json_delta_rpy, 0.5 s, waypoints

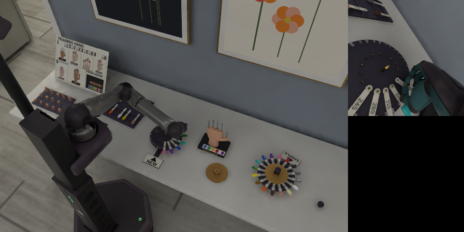R 449 -263 48, 4 -8 -100, 86 51 0, 1, tips 18 35 106, 18 57 108, 7 45 63, -10 43 56, -22 42 51. Base. Camera -384 -880 1501, 50 39 -78, 57 -82 -4

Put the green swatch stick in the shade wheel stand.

{"arm": {"position": {"x": -0.1, "y": -0.3, "z": -10.0}, "rotation": {"roll": 2.7, "pitch": 1.6, "yaw": 0.1}, "grip": 0.00, "thumb": {"thumb_x": 0.6, "thumb_y": 4.6, "thumb_z": -2.5}, "index": {"index_x": 0.4, "index_y": -3.7, "index_z": -1.9}, "middle": {"middle_x": 0.0, "middle_y": -0.8, "middle_z": 0.5}, "ring": {"ring_x": -0.5, "ring_y": -0.5, "ring_z": 0.4}, "little": {"little_x": 0.7, "little_y": -0.9, "little_z": 0.8}}}
